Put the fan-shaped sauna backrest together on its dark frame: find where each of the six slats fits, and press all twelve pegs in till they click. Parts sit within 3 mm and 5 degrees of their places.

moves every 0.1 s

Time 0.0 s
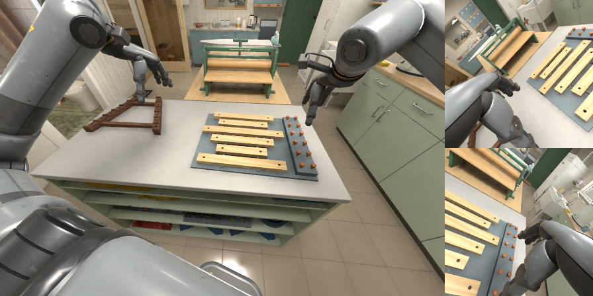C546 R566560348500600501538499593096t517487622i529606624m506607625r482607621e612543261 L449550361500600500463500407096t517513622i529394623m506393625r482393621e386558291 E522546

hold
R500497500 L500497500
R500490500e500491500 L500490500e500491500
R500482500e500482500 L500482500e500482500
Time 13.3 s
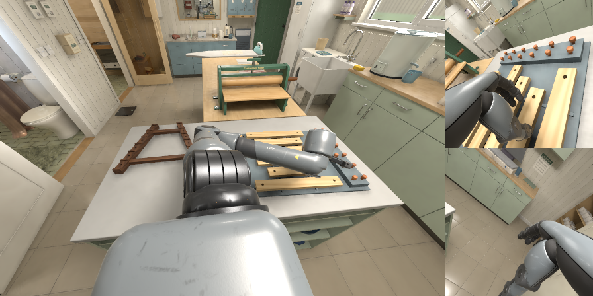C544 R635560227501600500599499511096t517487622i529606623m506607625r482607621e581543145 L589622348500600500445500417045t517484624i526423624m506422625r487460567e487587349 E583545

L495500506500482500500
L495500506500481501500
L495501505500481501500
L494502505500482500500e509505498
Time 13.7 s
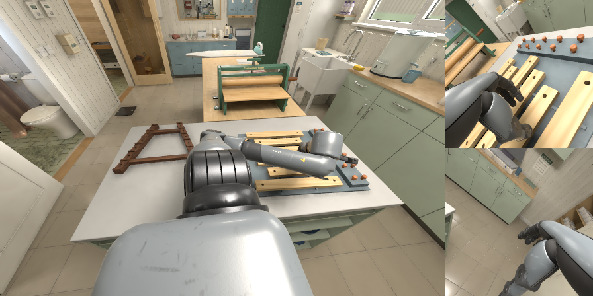C544 R635560227501600500599499511096t517487622i529606623m506607625r482607621e581543145 L587622350500600500471500404045t517484624i526423624m506422625r487460567e492591347 E583545

L492503505500482500500
L492503504500482501500
L492505503500483501500
L493508503500486500500
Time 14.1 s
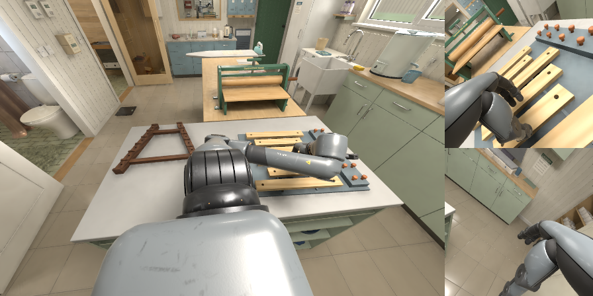C544 R635560227501600500599499511096t517487622i529606623m506607625r482607621e581543145 L583623352500600500498500400045t517484624i526423624m506422625r487460567e496594345 E583545

L494512503500491500500
L495512502
L497507501
hold
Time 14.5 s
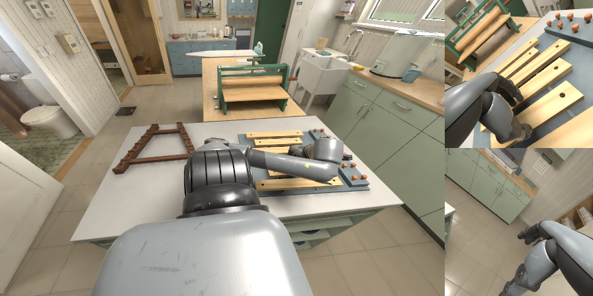C544 R635560227501600500599499511096t517487622i529606623m506607625r482607621e581543145 L581628353500600500506500400045t517484624i526423624m506422625r487460567e495596344 E583545

hold
L501505499
L501511499
L500513500501500501500
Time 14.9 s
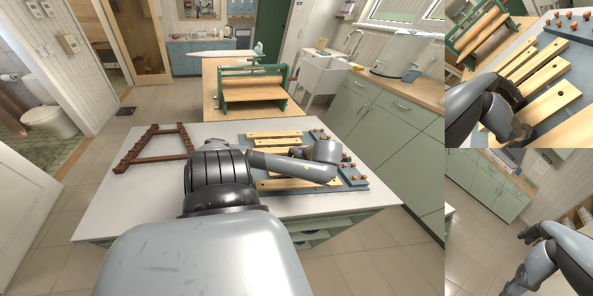C544 R635560227501600500599499511096t517487622i529606623m506607625r482607621e581543145 L581630353500600500506500400045t517484624i526423624m506422625r487460567e494597343 E583545

L500513500
L500513500
L500511500
L500506500
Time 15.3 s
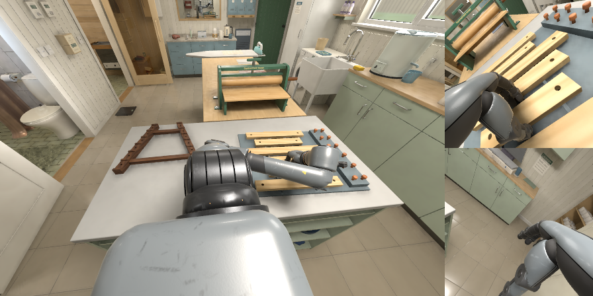C544 R635560227501600500599499511096t517487622i529606623m506607625r482607621e581543145 L581636353499600501506501400045t517484624i526423624m506422625r487460567e494598342 E583545

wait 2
Lt500497500i500502500m500503500
Lt500494500i500504500m500505500
Lm500505500
Lt500497499i500501500m500501499
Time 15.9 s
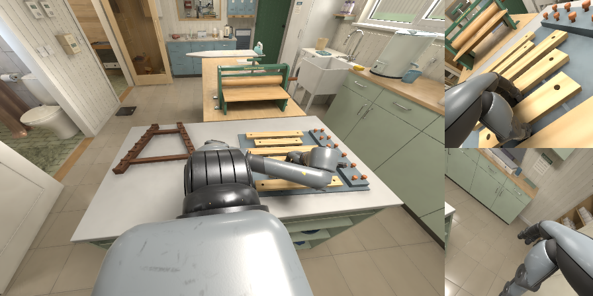C544 R635560227501600500599499511096t517487622i529606623m506607625r482607621e581543145 L581636353499600501506501400042t517483624i526424625m506424625r487460567e494598342 E583545

Lt501490499i500503500m500504499r500500498
Lt501484497i500506499m500507498r500500497
Lt501482497i499508499m500508498
Li499509499m500509498r500500497
Lt501483497m500510498r500500497
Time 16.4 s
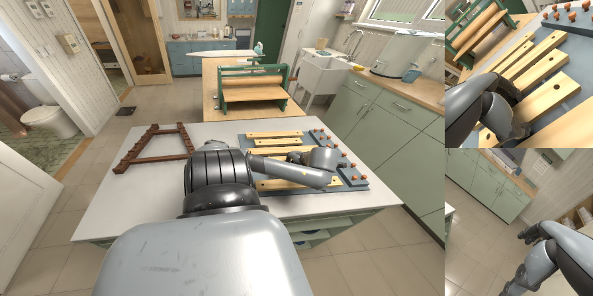C544 R635560227501600500599499511096t517487622i529606623m506607625r482607621e581543145 L581636353499600501506501400040t517481624i526424625m506424625r487460563e494598342 E583545

hold
Lr500500497
L499499500
L499491500e500495504
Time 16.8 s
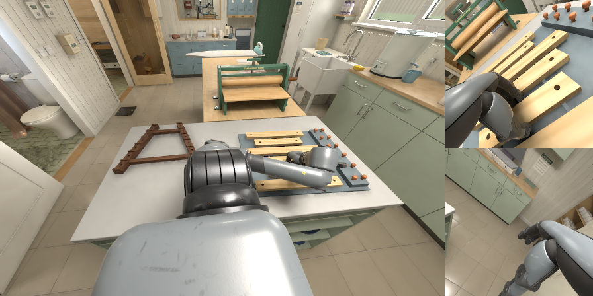C544 R635560227501600500599499511096t517487622i529606623m506607625r482607621e581543145 L581636353499600501506501400040t517481624i526425625m506425625r487460560e494598342 E583545

L499480501t502482496r500499497
L497471508
L492467517
L485474530501500500500
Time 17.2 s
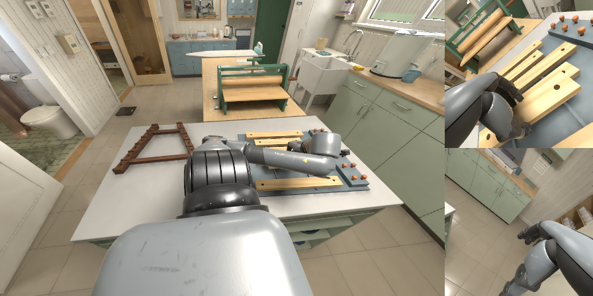C544 R635560227501600500599499511096t517487622i529606623m506607625r482607621e581543145 L579623358500600501505501400040t517481624i526425625m506425625r487459557e493595345 E583545

L479484541r500498499
L475492546501500500500e472486504
L473497546502499500500e471486502
L472499544503499500500
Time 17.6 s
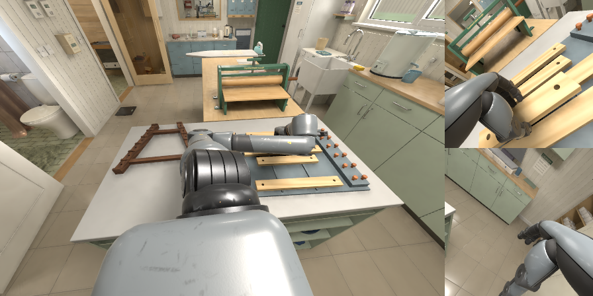C544 R635560227501600500599499511096t517487622i529606623m506607625r482607621e581543145 L568620378500600503506503400040t517481624i526425625m506425625r486457556e481589346 E583545

L471499544
L470500543502499500500
L469500542502499500500e478493495
L467500540503499500500e478492495
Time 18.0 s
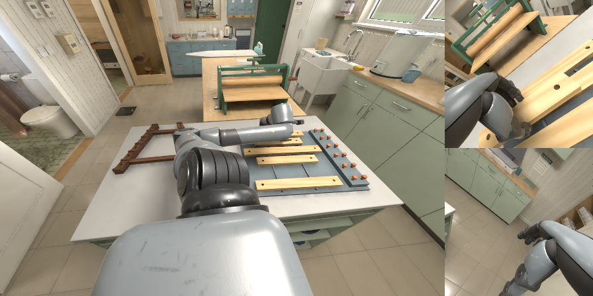C544 R635560227501600500599499511096t517487622i529606623m506607625r482607621e581543145 L555620398499600505507505400040t517481624i526425625m506425625r486457556e471586344 E583545

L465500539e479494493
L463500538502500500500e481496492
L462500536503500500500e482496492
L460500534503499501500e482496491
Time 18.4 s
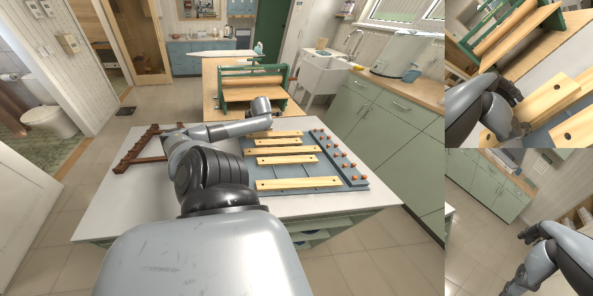C544 R635560227501600500599499511096t517487622i529606623m506607625r482607621e581543145 L538620414499600508507508401040t517481624i526425625m506425625r486457556e462584341 E583545

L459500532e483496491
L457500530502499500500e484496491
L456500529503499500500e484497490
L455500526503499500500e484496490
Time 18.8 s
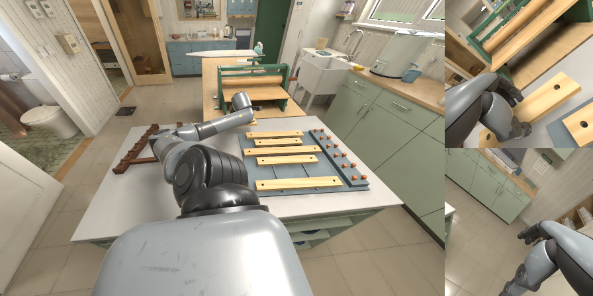C544 R635560227501600500599499511096t517487622i529606623m506607625r482607621e581543145 L519620428499599511508511401040t517481624i526425625m506425625r486457556e455582337 E583545

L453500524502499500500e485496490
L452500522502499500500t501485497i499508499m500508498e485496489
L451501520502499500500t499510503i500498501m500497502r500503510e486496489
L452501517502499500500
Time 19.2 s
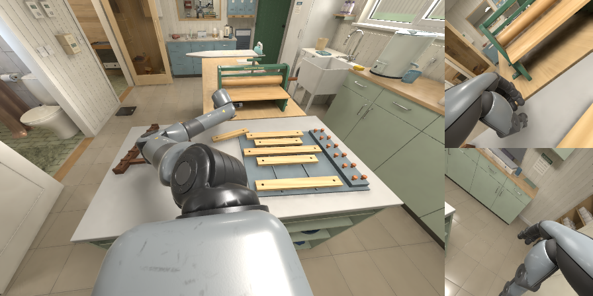C544 R635560227501600500599499511096t517487622i529606623m506607625r482607621e581543145 L498621438498599513509513401020t518468622i525432624m506433624r487459561e449580333 E583545

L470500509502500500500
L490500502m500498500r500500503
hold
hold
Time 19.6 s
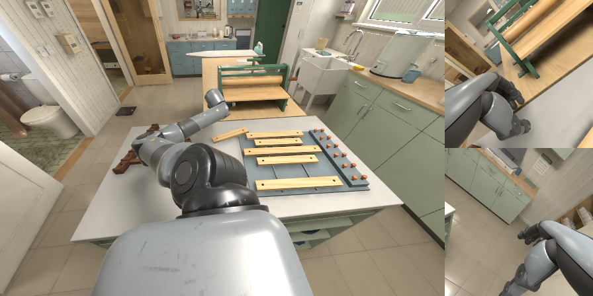C544 R635560227501600500599499511096t517487622i529606623m506607625r482607621e581543145 L492620439499599515509515402030t517477624i526430625m506429624r487460566e446580331 E583545

L508500493498497499500t500503500i500497500m500498500
L517500485497493498500t500507500i501493500m500493500
L528500476495489497500
L535502470493486496500
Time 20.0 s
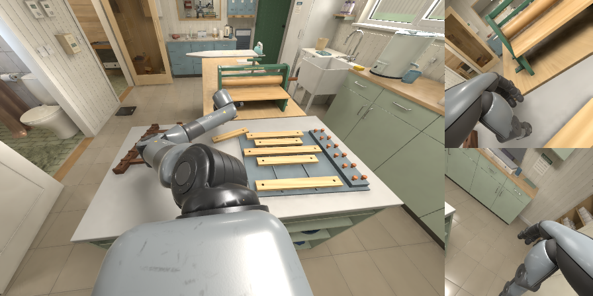C544 R635560227501600500599499511096t517487622i529606623m506607625r482607621e581543145 L502621431501600509522509403043t517482624i526424625m506423624r487460566e449582332 E583545

L536513470493486497500
L531523475495489498500t500501500e514512505
L518525485497494498500e509509502
L507521494498498499500e505506499
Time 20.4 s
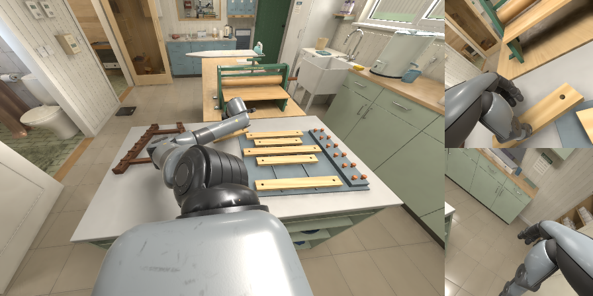C544 R635560227501600500599499511096t517487622i529606623m506607625r482607621e581543145 L512630422504600503535502406044t517484624i526423625m506422624r487460566e453587333 E583545

L501512498
hold
L500500499
hold
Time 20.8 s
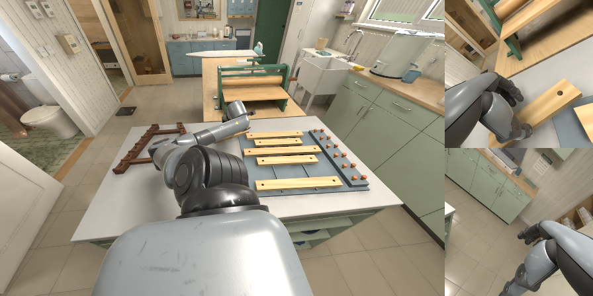C544 R635561227501600500599499511096t517487622i529606623m506607625r482607621e581543145 L512632422504600503535501406045t517484624i526423625m506422624r487460566e454588333 E583545

L500501500
L500505501
L500509502
L500510501499500500500
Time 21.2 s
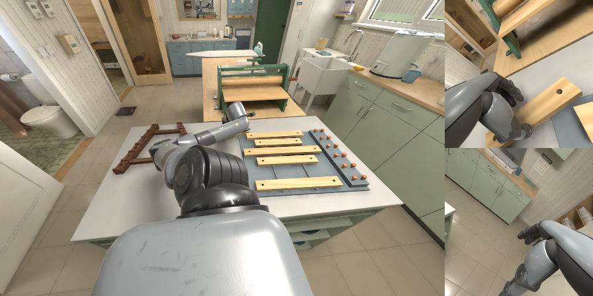C544 R635561227501600500599499511096t517487622i529606623m506607625r482607621e581543145 L512635422504600502535501406045t517484624i526423625m506422624r487460566e455589333 E583545

L500511500
L500511500
L499509500500499500500
L500505500
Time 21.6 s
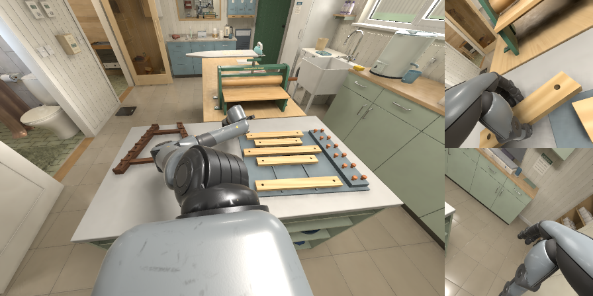C544 R635561227501600500599499511096t517487622i529606623m506607625r482607621e581543145 L512639422504600501536500407045t517484624i526423625m506422624r487460566e456590332 E583545

L500502500
hold
Lt500497500i500503500m500503500
Lt500494500i499505500m500505500
Lt500498500
Lt500496500i500502500m500501500
Lt501489498i500504499m500503499r500500498
Lt501482497i500507499m500506498r500500497
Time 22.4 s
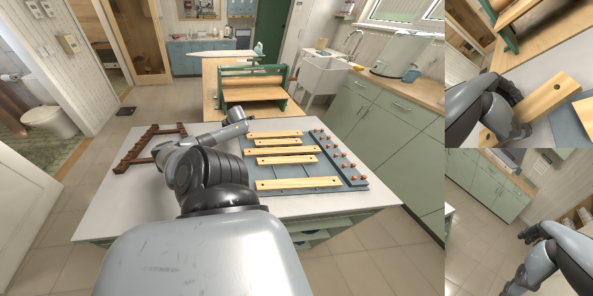C544 R635561227501600500599499511096t517487622i529606623m506607625r482607621e581543145 L512639422504600501536500407041t517482624i526425625m506424625r487460565e456591332 E583545

Lt501481496i499508498m500507497
Lt501482496i499510498m500509497r500500497
Lm500509498r500500497
hold
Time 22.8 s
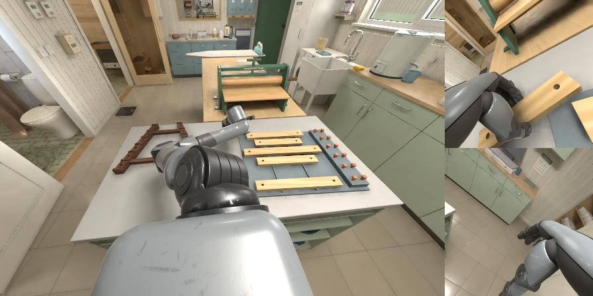C544 R635561227501600500599499511096t517487622i529606623m506607625r482607621e581543145 L512639422504600501536500407040t516481623i526425625m506425624r487460562e456591332 E583545

Lr500500497
L500498500
L500490500
L499479500t502482497r500499498
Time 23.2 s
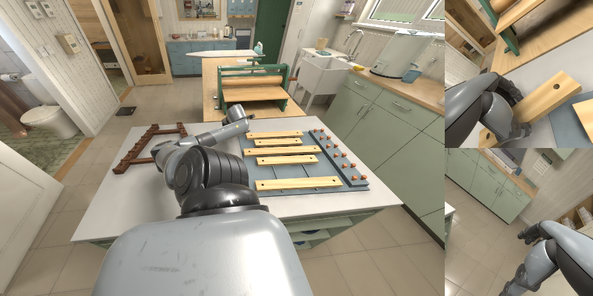C544 R635561227501600500599499511096t517487622i529606623m506607625r482607621e581543145 L512637422504600501536500407040t516481623i526425625m506425625r487460559e456590332 E583545

L493469501500501500500e492489502
L485463502501502500500e487485500
L471467505502502501500r500499499e482487493
L457477508503503501500e478489487
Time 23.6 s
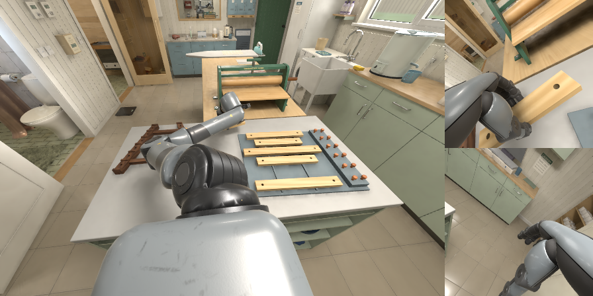C544 R635561227501600500599499511096t517487622i529606623m506607625r482607621e581543145 L503622424503600504533502406040t517481624i526425625m506425625r487458557e450585332 E583545

L450488509503504501500e478494481
L448494509503504502500e485506478
L448498510504503502500e489509478
L448500510504503501500e493512480
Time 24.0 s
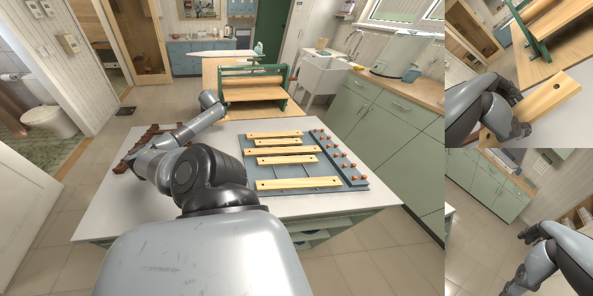C544 R635560227501600500599499511096t517487622i529606623m506607625r482607621e581543145 L480620429501600509528508404040t517481624i526425625m506425625r487458557e443586323 E583545

L447500509503504501500e494510482
L447501509503504502500e498510485
L448500510504503502500e497505488
L448501509504503502500e494499491
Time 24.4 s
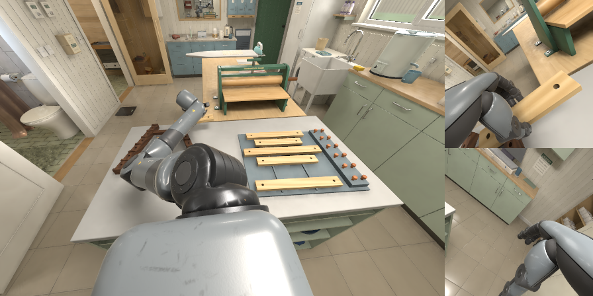C544 R635560227501600500599499511096t517487622i529606623m506607625r482607621e581543145 L456620433500599513522513403040t517481624i526425625m506425625r487458557e441589316 E583545

L447500509504504502500e498502494
L448499510504504501500e499500498
L448501509504503501500e495492501
L448500509504503502500e498493504
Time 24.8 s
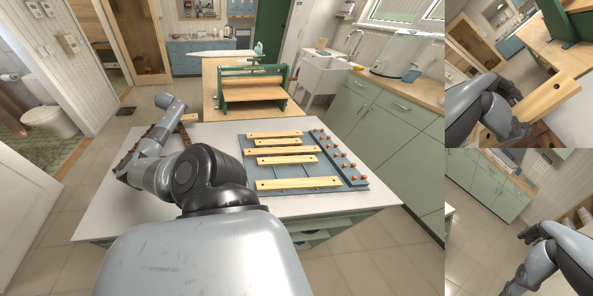C544 R635560227501600500599499511096t517487622i529606623m506607625r482607621e581543145 L433620438498598518516518403040t517481624i526425625m506425625r487458557e439588315 E583545

L450501509504504502500e502496509
L455504509503503501500
L467507506502501501500
L480507504
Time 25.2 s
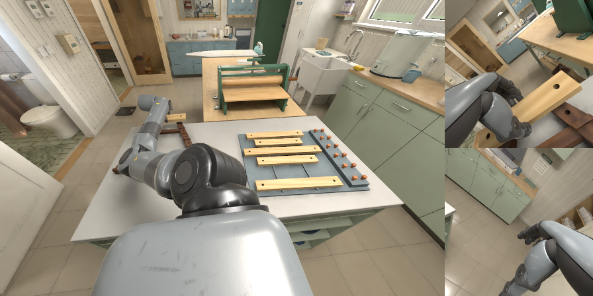C544 R635560227501600500599499511096t517487622i529606623m506607625r482607621e581543145 L416623441498598522512522403040t517481624i526425625m506425625r487458557e440584320 E583545

L491504502
hold
hold
hold
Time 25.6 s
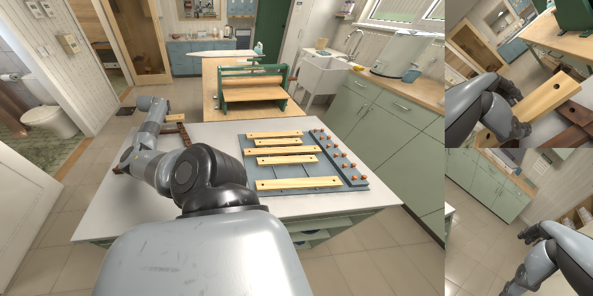C544 R635560227501600500599499511096t517487622i529606623m506607625r482607621e581543145 L414623441498597522512522403040t517481624i526425625m506425625r487458557e440584321 E583545

hold
L499502495500500502500
L499504490500499503500
L499507489
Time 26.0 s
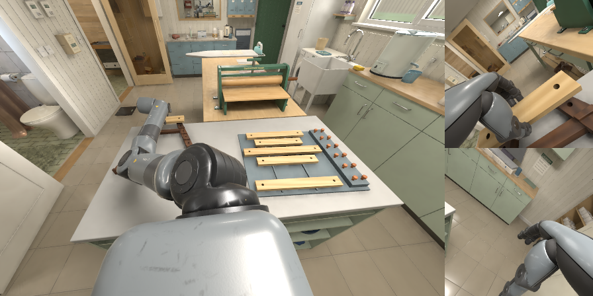C544 R635560227501600500599499511096t517487622i529606623m506607625r482607621e581543145 L414625439495597522512523403040t517481624i526425625m506425625r487458557e440585318 E583545

L500509492t503482496r500499499
L501511495
L500511498
L500509499
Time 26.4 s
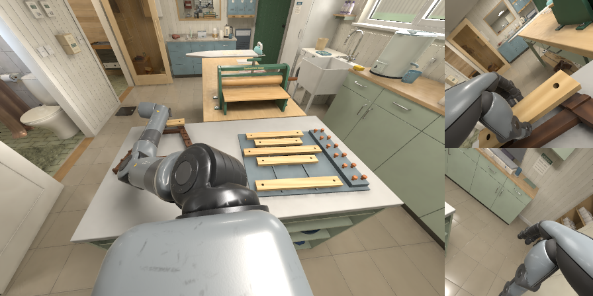C544 R635560227501600500599499511096t517487622i529606623m506607625r482607621e581543145 L414629437495597522512523403040t518481624i526425625m506425624r486457556e440588316 E583545

L500506499
L500504499
L500503500
L501502499
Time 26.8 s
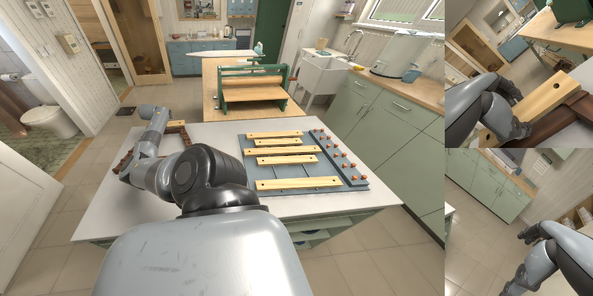C544 R635560227501600500599499511096t517487622i529606623m506607625r482607621e581543145 L414631437495597522512523403040t518481624i526425625m506425624r486457556e440588316 E583545

L501500498
L500500498498500499500
L500500499495500499500
L499501499493500499500
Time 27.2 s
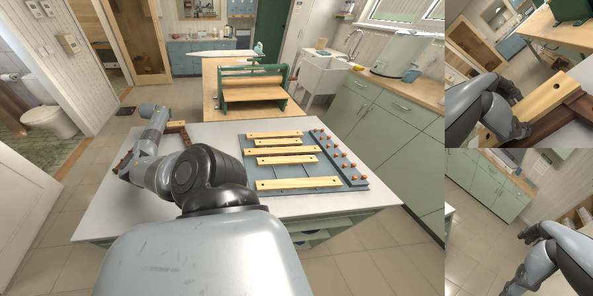C544 R635560227501600500599499511096t517487622i529606623m506607625r482607621e581543145 L414632436496598518512518402040t517481623i526425625m506425625r486457556e440587317 E583545

L499501500493500499500t501487498i499508499m500507498
Lt500496500i500503500m500503500
Lt500501500i500499500m500499500
Lt500501500
hold
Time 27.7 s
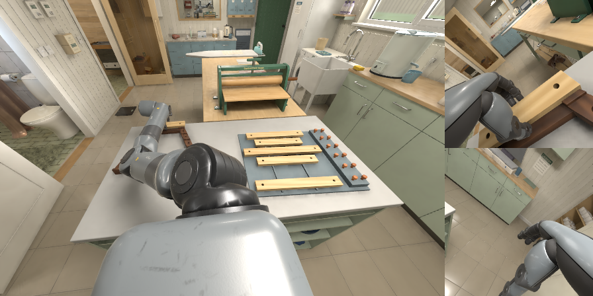C544 R635560227501600500599499511096t517487622i529606623m506607625r482607621e581543145 L414632437496599513512513402044t517482624i526422625m506422625r486457556e441585320 E583545

L500499500t500501500
L500498500t500503500i500498500m500498500
L499497500
L499496500
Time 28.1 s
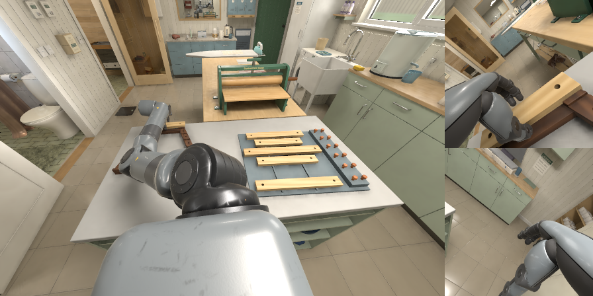C544 R635560227501600500599499511096t517487622i529606623m506607625r482607621e581543145 L414631437496599513513513402047t517485624i526421625m506421625r486457556e440585320 E583545

L500497501i500500499r500501503
Lt500501500i500501500r500501505
Lm500501500r500501505
Lr500501505
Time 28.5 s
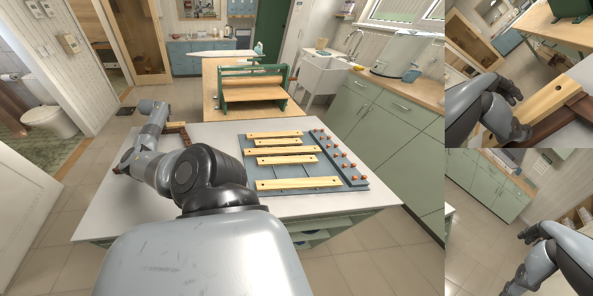C544 R635560227501600500599499511096t517487622i529606623m506607625r482607621e581543145 L414631437496599513513513402048t517485624i526421625m506421625r487458561e440584320 E583545

L500498499r500501505
L501489499r500501504
L506481500t500499500r500501503
L523482501499500500500t500495500i500502500m500503500
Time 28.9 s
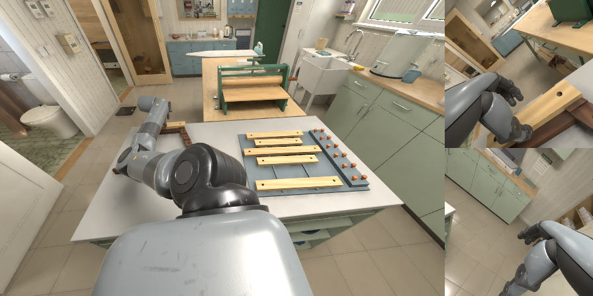C544 R635560227501600500599499511096t517487622i529606623m506607625r482607621e581543145 L416625437496599513513513402047t517485624i526422625m506421625r487460566e439584320 E583545

L541487501t500499500i500501500m500501500
L551492500498501500500
L554497500
L555500499
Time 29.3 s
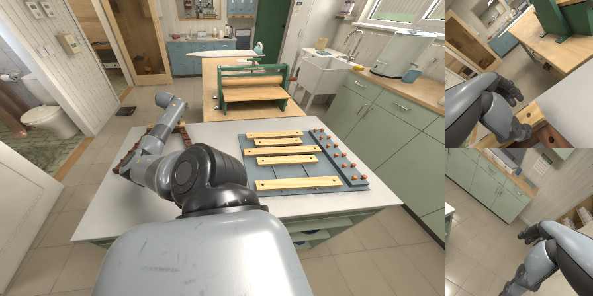C544 R635560227501600500599499511096t517487622i529606623m506607625r482607621e581543145 L439623437496599511512511401045t517484624i526423625m506423625r487460566e440587318 E583545

L554499498499501499500
L554499497498501499500
L554500496498501500500
L554500495498501500500
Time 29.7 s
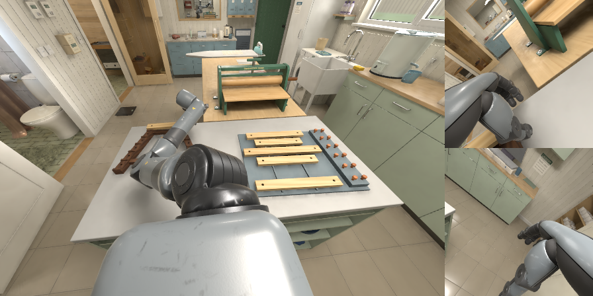C544 R635560227501600500599499511096t517487622i529606623m506607625r482607621e581543145 L463623435497600509511509401045t517484624i526423625m506422625r487460566e445592320 E583545

L555500494
L554500493499501499500
L553500492498502499500
L553499491
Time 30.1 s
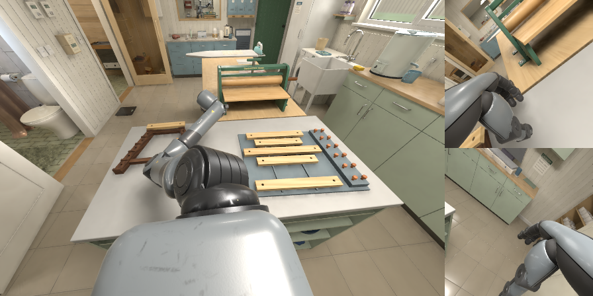C544 R635560227501600500599499511096t517487622i529606623m506607625r482607621e581543145 L487623432498600507509507401045t517484624i526423625m506422625r487460566e452596323 E583545

L554499491e516504512
L553500490498501500500e516503513
L553500488e519504513
L553499487498501499500e521505512
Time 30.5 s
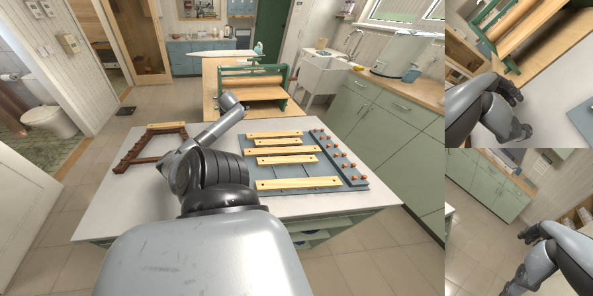C544 R635560227501600500599499511096t517487622i529606623m506607625r482607621e581543145 L510623427498600505508505400045t517484624i526423625m506422625r487460566e459598328 E583545

L553499487e523505512
L552500486499501499500e524504512
L552500485499501500500
L552500484498501500500
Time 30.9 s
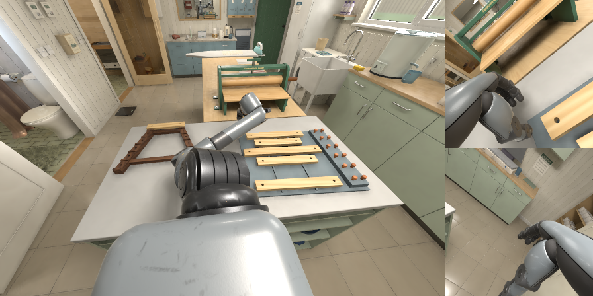C544 R635561227501600500599499511096t517487622i529606623m506607625r482607621e581543145 L534623420498600503507503400045t517484624i526423625m506422625r487460566e470600334 E583545

L551500483498501499500
L551499481
L551499481499501500500e529500510
L551500480498502500500
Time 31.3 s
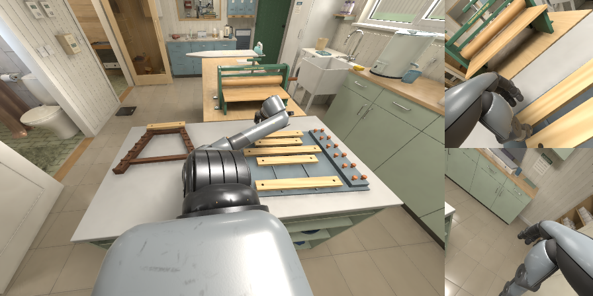C544 R635560227501600500599499511096t517487622i529606623m506607625r482607621e581543145 L556623412499600501506501400045t517484624i526423625m506422625r487460566e484601338 E583545

L549502479
L547505480499501499500
L543509481
L529512486
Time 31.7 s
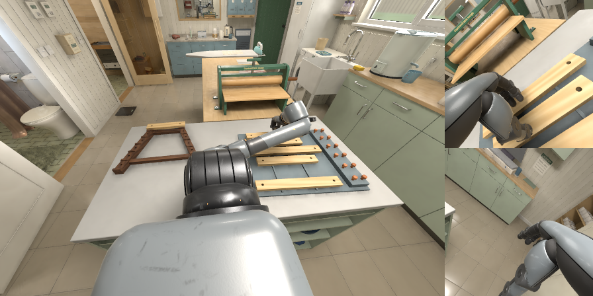C544 R635560227501600500599499511096t517487622i529606623m506607625r482607621e581543145 L576626403499600500505500400045t517484624i526423625m506422625r487460566e498602339 E583545

L515513492
L506509497
hold
hold
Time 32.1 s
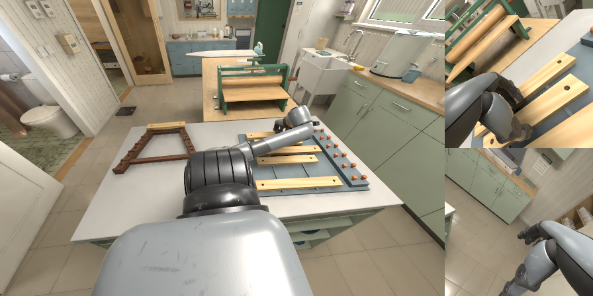C544 R635560227501600500599499511096t517487622i529606623m506607625r482607621e581543145 L579629402499600500505500400045t517484624i526423625m506422625r487460566e501603338 E583545

hold
L499505500
L498510501
L498512502
